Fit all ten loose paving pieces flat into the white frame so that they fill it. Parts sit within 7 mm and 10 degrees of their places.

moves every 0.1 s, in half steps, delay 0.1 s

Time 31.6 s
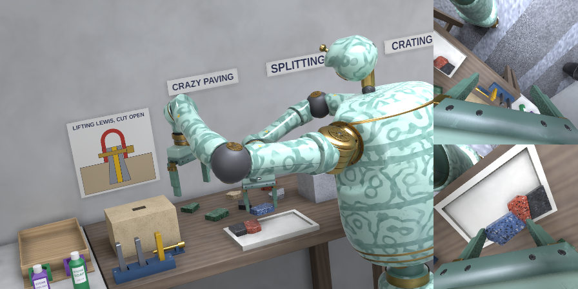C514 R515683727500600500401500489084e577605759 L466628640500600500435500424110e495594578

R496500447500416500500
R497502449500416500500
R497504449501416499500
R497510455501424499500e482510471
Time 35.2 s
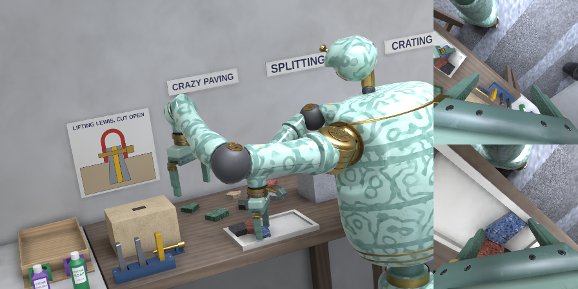C514 R513695707500600499469499405092e568612745 L466628640500600500435500424110e495594578

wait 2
R501484501
R501470501501500501500
R501468499
R501472499501500499493
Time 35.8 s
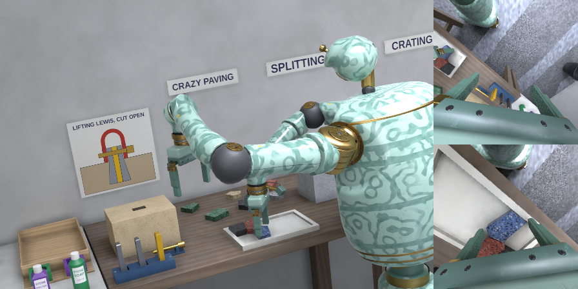C514 R513692707500600499469499405092e569610746 L466628640500600500435500424110e495594578

R501464499
R500456500500500500500
R501460499
R501470499
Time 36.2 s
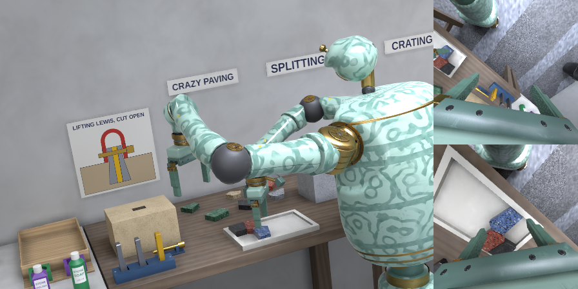C514 R513685707500600500469500405085e569604747 L466628640500600500435500424110e495594578

R501484501
hold
R500498500
hold
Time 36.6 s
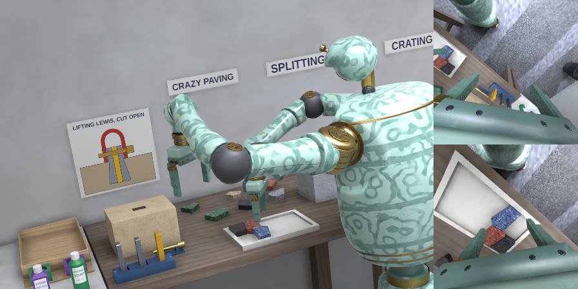C514 R513681707500600500469500405085e569602747 L466628640500600500435500424110e495594578

hold
B502500504
B505501511
B508502519
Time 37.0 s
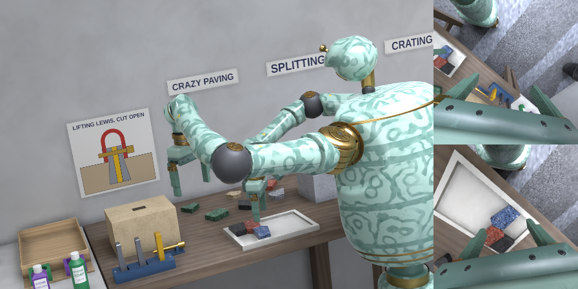C514 R512680707500600500470500405085e569602747 L466628639500600500436500423110e495594577

B511502527
B514502534
B518503540
B520504545
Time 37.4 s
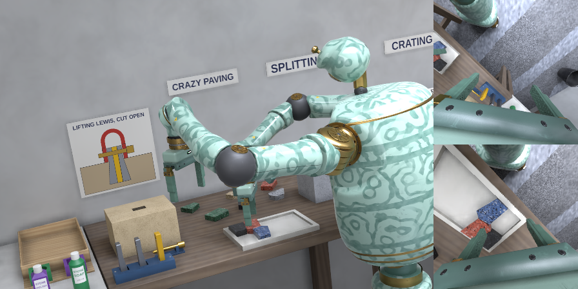C514 R503680700500600500479500402085e557602746 L463628628500600500443500418110e498594571

B521505550
B523505554
B525505557
B525505558
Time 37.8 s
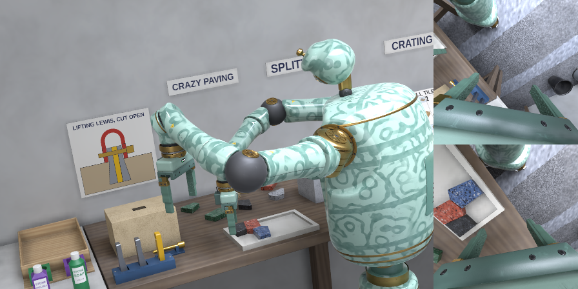C514 R488680686500600500494500400085e535602740 L460628609500600500456500410110e503594558

B525505560
B525505559
B525506558
B524505555
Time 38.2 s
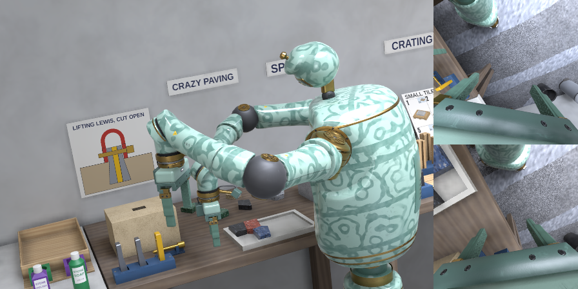C514 R474680668500600500513500401085e510602730 L460628587500600500474500404110e512594545

B522504552
B521504548
B518504542
B516503536
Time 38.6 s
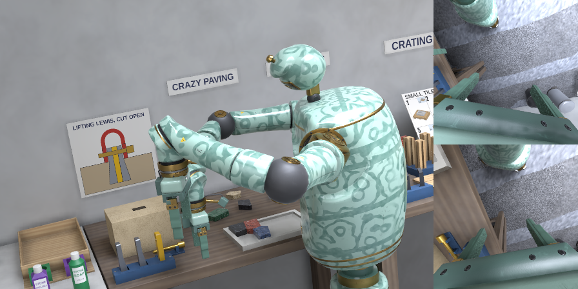C514 R465680650500600500528500404085e490602716 L463628569500600500489500401110e521594534

B513502530
B510502523
B506502515
B503501507
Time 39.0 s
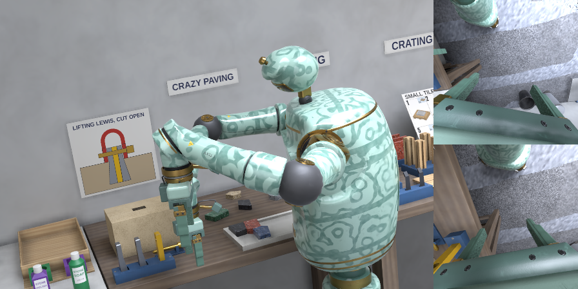C514 R461680640500600500536500407085e480602707 L466628559500600500497500400110e528594529

hold
hold
hold
hold
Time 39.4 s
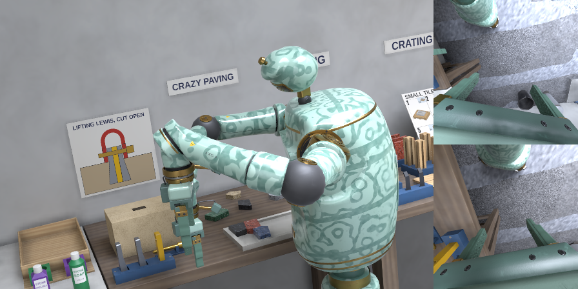C514 R460680640500600500537500407085e478602706 L467628558500600500498500400110e529594528

R501494516500512500500
R498486537500528500500
R497478565499548501500
R496470588499566501500
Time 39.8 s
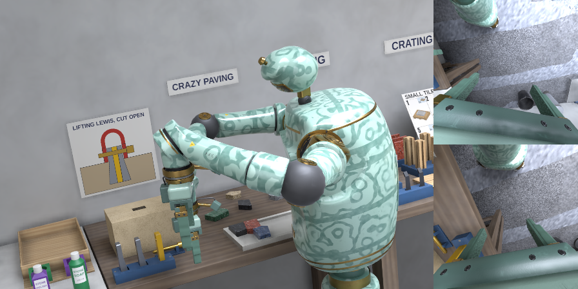C514 R460679645500600500522500403085e478600710 L467628558500600500498500400110e529594528

R496464600500576500500
R497464607501582499500
R496464609500584500500
R496464609500584500500
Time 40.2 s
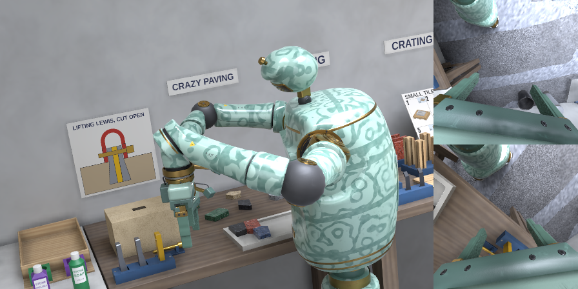C514 R458671667500600500465500406085e478595731 L467628558500600500498500400110e529594528

R497466610499584499500
R496468609500584497500
R496470609501582499500
R496470609501582499500
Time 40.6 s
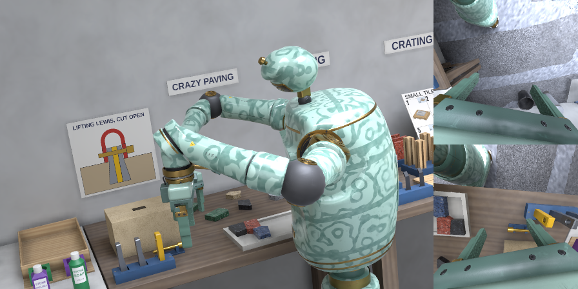C514 R457664691500600499416500446085e484591753 L467628558500600500498500400110e529594528

R496472609500584500500
R494478610500584500500
R494486610501582499500
R496492609501582499500
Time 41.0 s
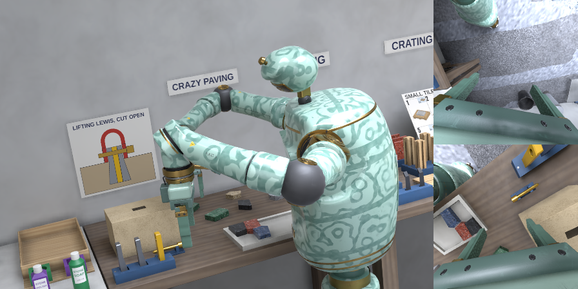C514 R455659715500600499400500507085e496590772 L467628558500600500498500400110e529594528

R496502609501584499500
R496510609501584499500
R496522609501582501500
R496530609501582501500
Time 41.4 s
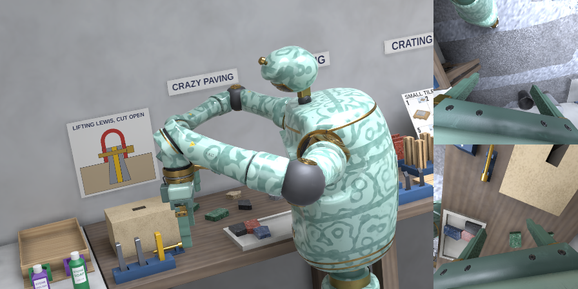C514 R453660739500600499424500565085e508593784 L467628558500600500498500400110e529594528

R496536609501582499500
R495540607501582499500
R495542607501582501500
R496542609501582501500
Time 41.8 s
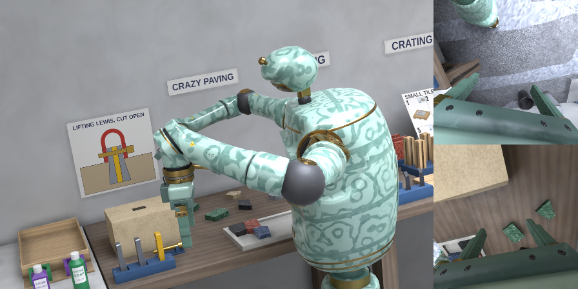C514 R452668763500600499478501598085e517600791 L467628558500600500498500400110e529594528

R497542607501582501500
R496544606501582501500
R495544593501572501500
R495544575503556500500
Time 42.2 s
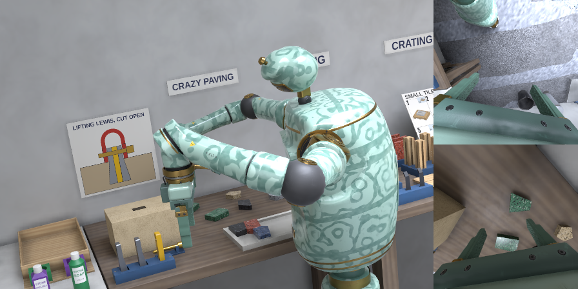C514 R450678786500600499539501592085e521605793 L467628558500600500498500400110e529594528

R496536547503536500500
R498526521501516501500
R498512507
R500502500500500500500
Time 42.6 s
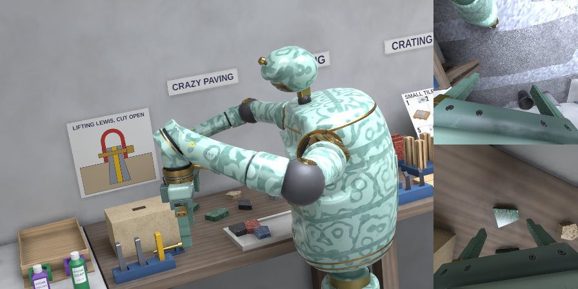C514 R450685795500600500560500580085e519609792 L467628558500600500498500400110e529594528

hold
hold
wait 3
R503518503499502501500
R505538506
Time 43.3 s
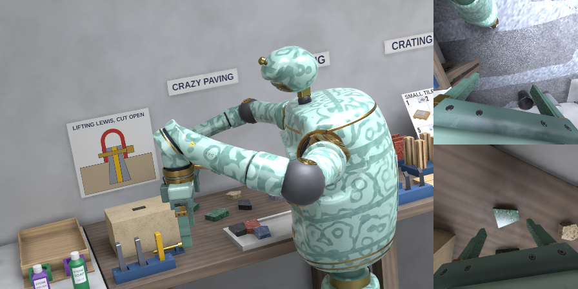C514 R450685795500600500559500580085e519609792 L467628558500600500498500400110e529594528

R505546506e488512495
R501544501500500500487
R500532500
R501522501
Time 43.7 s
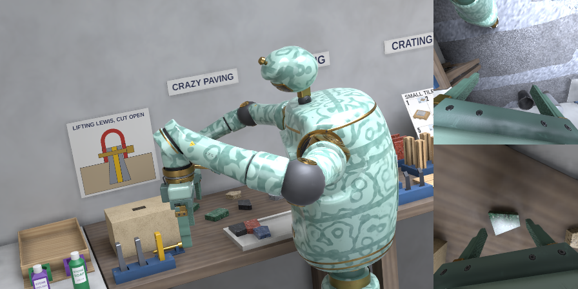C514 R450695796500600499560501580072e517612791 L467628558500600500498500400110e529594528

R500510500
R500502500
hold
hold
R503498500500500500460
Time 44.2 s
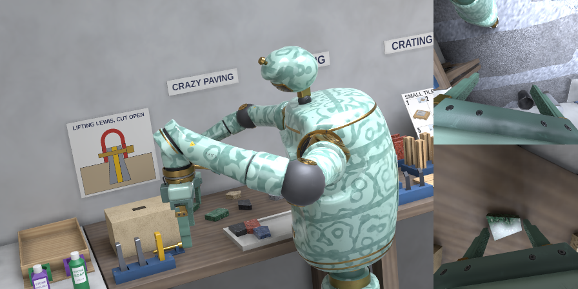C514 R450698796500600499560501580072e516613791 L467628558500600500498500400110e529594528

R503498500500500500460
R500500500500500500460
R500500500500500500490
R500500500500500500490
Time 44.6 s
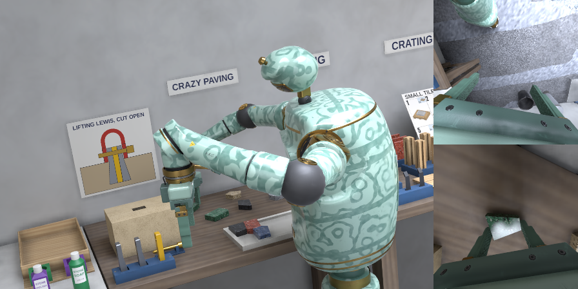C514 R450698796500600499560501580060e517613791 L467628558500600500498500400110e529594528

R500500500500500500490
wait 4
R500490500
R501482499
R503476492501498501500
R507474481501494501500
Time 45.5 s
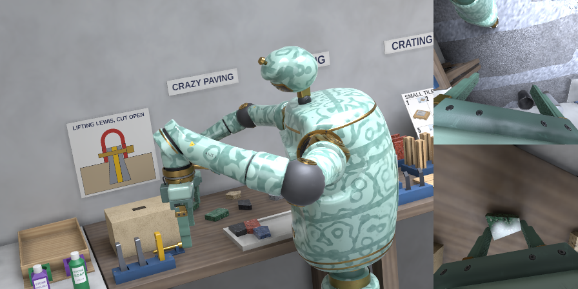C514 R450696796500600499560500580060e517612791 L467628558500600500498500400110e529594528

R515468457500484500500
R525464429499476499500
R533464405500470500500
R537468391500464500500
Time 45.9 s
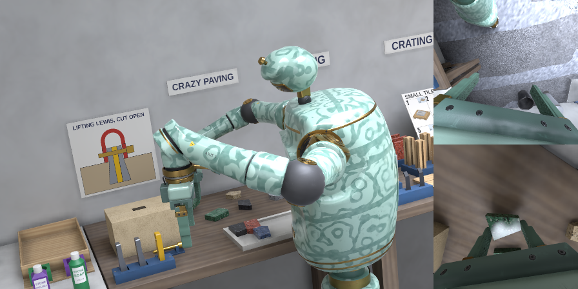C514 R454690787500600500551500586060e522609793 L467628558500600500498500400110e529594528

R538474387499462499500
R540478386499462499500
R538480384499462499500
R540484383499462499500e474490489
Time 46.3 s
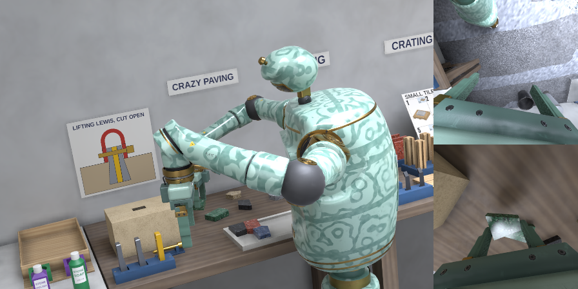C514 R462684763499600501525499597060e524607795 L467628558500600500498500400110e529594528

R540488383499462499500e463490483
R539490382499462499500e450492475
R540494383499462499500e441494467
R540496383499460499500
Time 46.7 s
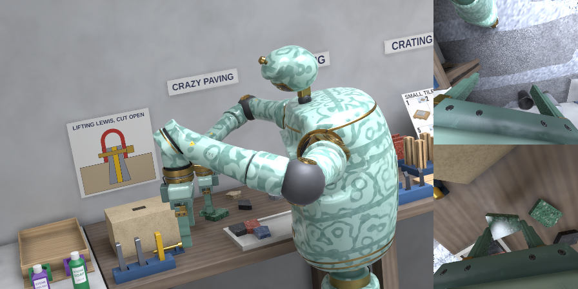C514 R471681738500600501497499600060e516605791 L467628558500600500498500400110e529594528

R536498381497460500500
R534500380499462501500
R534504380500462500500
R534506380499462499500
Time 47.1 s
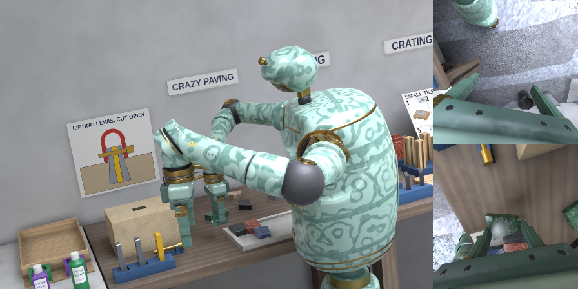C514 R480681712499600501468499595060e500605779 L467628558500600500498500400110e529594528

R537506389499464499500
R541506399499466499500
R534504424497474500500e461506427
R524504452497484500500e477502451
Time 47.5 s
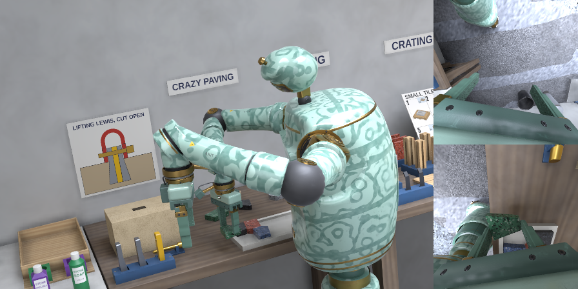C514 R488682688500600501443499582060e485608758 L467628558500600500498500400110e529594528

R511502476
R505500493500498500500
R500498500
hold
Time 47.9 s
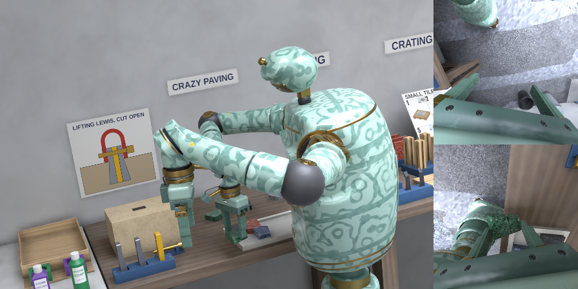C514 R492683682500600500437500578060e482608751 L467628558500600500498500400110e529594528

B500500499
B496499490
B489496475
B482494458
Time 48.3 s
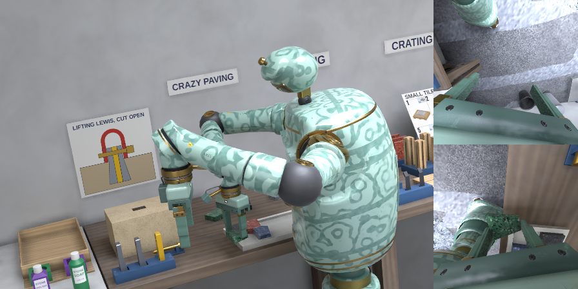C514 R493683684500600500439500579060e483608752 L465628560501600500496500400110e528594529

B476492445
B473491439
B473491437
B475492441
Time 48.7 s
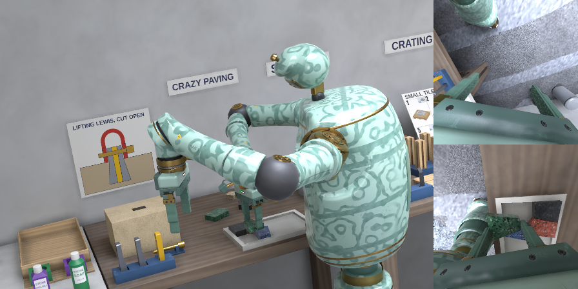C514 R509683700500600500453500588060e508608768 L461628583500600500479500402110e518594540

B479494451
B485495466
B493497483
hold
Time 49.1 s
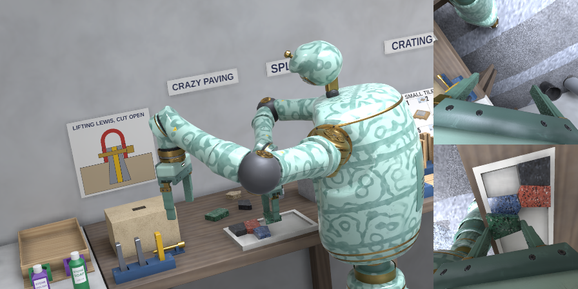C514 R523683711500600500465500594060e535608779 L460628601500600500466500406110e509594552

hold
hold
hold
hold
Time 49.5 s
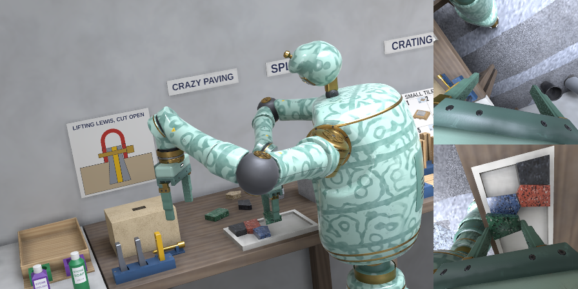C514 R523683711500600500465500594060e536608779 L460628601500600500466500406110e509594553

hold
R508508500
R520516501
R520522501
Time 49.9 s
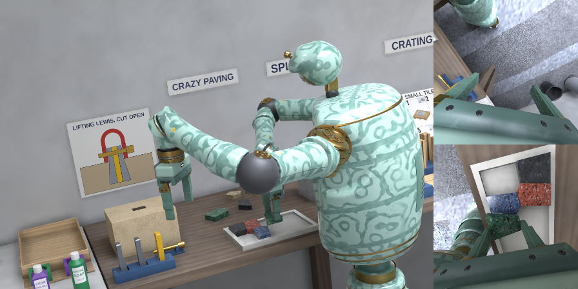C514 R524684711500600500465500594060e536608780 L460628601500600500466500406110e509594553

R515522502
R508512500
hold
hold
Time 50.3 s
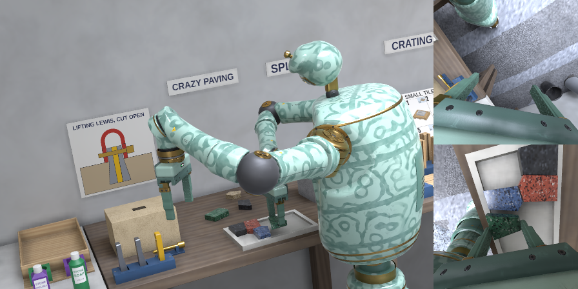C514 R526688711500600500465500594060e536612780 L460628601500600500466500406110e509594553

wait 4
R500500503
R498504504497502500500
R498506504497504500500
R500506503
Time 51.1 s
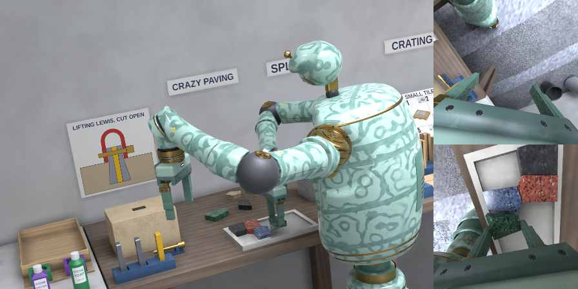C514 R526689712500600499466501594060e537612781 L460628601500600500466500406110e509594553

R501506501
R501508499
R500508500
R500508500
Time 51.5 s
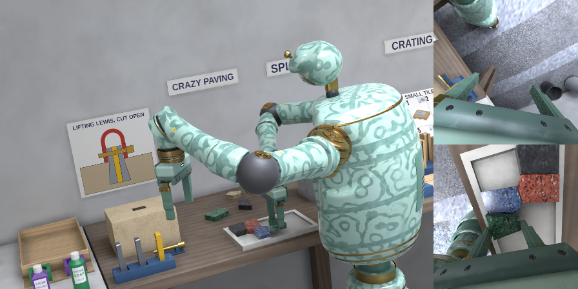C514 R526691712500600499467501594060e537613781 L460628601500600500466500406110e509594553

R500508500
R499508499
R499508499
R499508499
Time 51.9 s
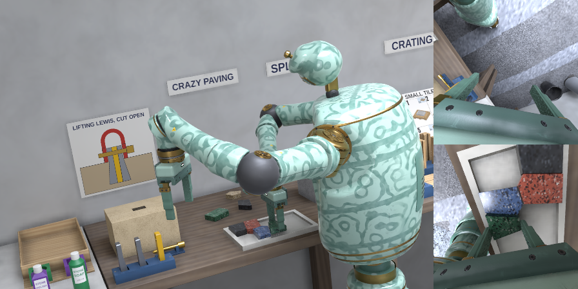C514 R526693712500600499467501594060e537615781 L460628601500600500466500406110e509594553

R499508496
R499506496
R499504499
R500502500
